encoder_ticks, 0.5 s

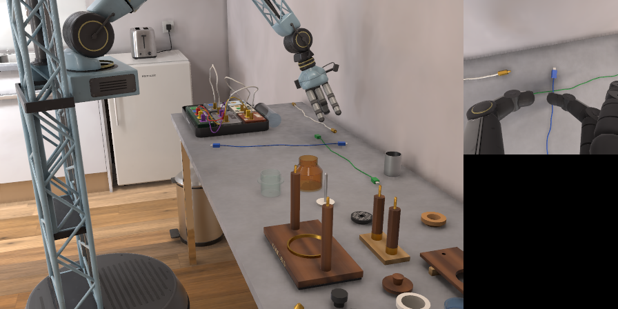R joints -2 52 -16 95 -1 16 112, 838 -184 109, 28 -25 -93, -48 -87 9, 20, tips 0 -23 158, 30 125 157, 0 21 160, -30 125 157. Torso joints 575. Base. Camera -250 -1659 599, 41 85 -33, 90 -44 -3
2022,2635,1864,3129,2041,2231,3324,20,0,-23,158,30,125,157,0,21,160,-30,125,157,575,0,0,2048

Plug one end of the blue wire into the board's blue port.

1954,2734,1728,3114,2119,2148,3458,21,0,-23,158,30,124,156,0,21,160,-30,125,157,575,0,0,2048
